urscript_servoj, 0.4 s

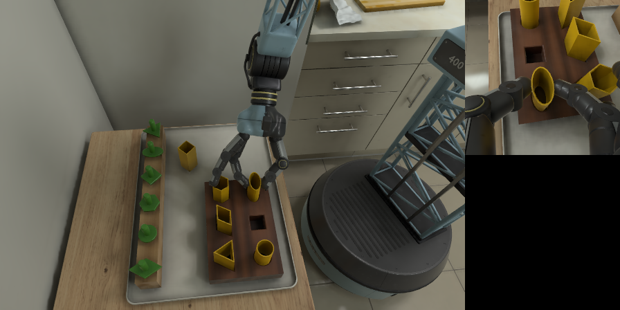R joints 22 52 -5 120 -93 -51 100, 635 -68 92, 37 63 -68, 88 -48 3, 22, tips 0 -24 175, 30 95 176, 0 21 177, -30 95 176. Torso joints 572. Camera 844 246 709, -25 -53 -81, -92 40 2
servoj([0.3927, 0.9004, -0.0952, 2.0873, -1.6271, -0.8948, 1.7409])
rq_move(218)
set_thumb([0.000, -0.024, 0.175])
set_index([0.030, 0.095, 0.176])
set_middle([0.000, 0.021, 0.177])
set_ring([-0.030, 0.095, 0.176])
set_torso([0.572])

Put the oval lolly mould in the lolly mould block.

servoj([0.3916, 0.8997, -0.0957, 2.0872, -1.6274, -0.8931, 1.7430])
rq_move(212)
set_thumb([0.000, -0.027, 0.175])
set_middle([0.000, 0.022, 0.177])
